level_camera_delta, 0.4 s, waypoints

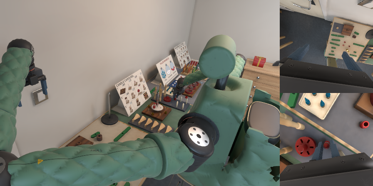R 412 998 1675, -9 94 33, 97 0 25, 24. L -434 476 731, 0 100 0, 52 0 86, 110. Base. Camera 1051, 3 50 86, 100 -6 0

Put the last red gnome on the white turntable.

R500494500500500500476 L500500500 B500500500
